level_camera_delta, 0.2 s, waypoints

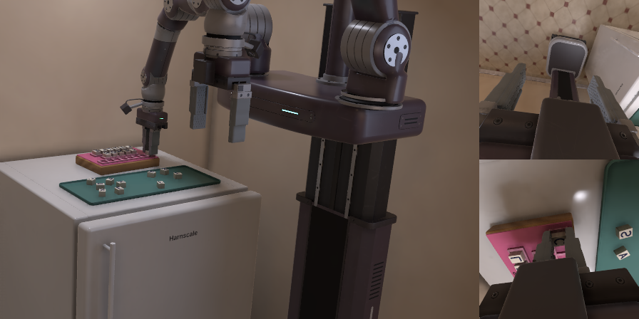R -232 504 1928, 0 100 1, 70 1 -71, 20. L -19 234 1072, 0 100 0, -65 0 76, 94. Base. Camera 554, 2 26 97, 100 -8 0

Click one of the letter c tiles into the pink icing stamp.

R500505500500500500480 L500500500 B500500500
